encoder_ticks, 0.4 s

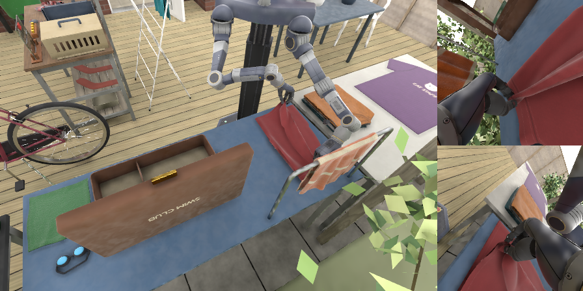R joints -14 56 -67 88 69 -72 -48, 269 226 892, 19 17 -97, -67 75 0, 0, tips 14 38 125, 22 54 125, 1 53 126, -13 48 122, -28 49 109. L joints 49 61 -44 42 77 -67 -81, 643 437 856, 28 7 -96, -66 74 -13, 1, tips 17 -38 125, 21 -54 126, 9 -53 127, -12 -47 122, -28 -49 109. Torso joints 545. Base. Camera 1387 106 1806, -60 -14 -79, -26 97 2
1888,2690,1290,3046,2837,1232,1500,0,14,38,125,22,54,125,1,53,126,-13,48,122,-28,49,109,2610,2747,1549,2524,2927,1284,1123,1,17,-38,125,21,-54,126,9,-53,127,-12,-47,122,-28,-49,109,545,0,0,2048

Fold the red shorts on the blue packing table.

1865,2658,1271,3020,2805,1273,1492,0,21,81,99,19,31,113,5,40,119,-12,47,122,-28,49,109,2611,2739,1552,2514,2927,1290,1106,0,21,-81,99,20,-30,114,5,-38,119,-12,-47,122,-28,-48,109,545,0,0,2048
